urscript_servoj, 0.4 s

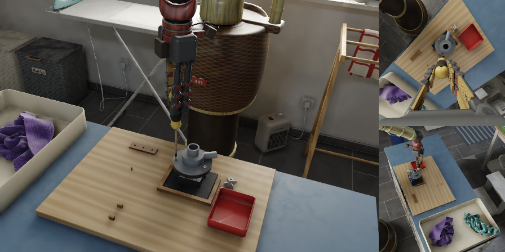R joints -12 20 26 85 0 48 46, 632 124 293, 1 0 -100, 57 82 0, 31. Torso joints 413. Camera 1292 459 759, -74 -33 -59, -44 90 4
servoj([-0.2009, 0.3570, 0.4572, 1.4824, 0.0006, 0.8343, 0.8031])
rq_move(195)
set_torso([0.413])

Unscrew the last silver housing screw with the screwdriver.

servoj([-0.2009, 0.3527, 0.4604, 1.4840, -0.0060, 0.8388, 1.7813])
rq_move(255)
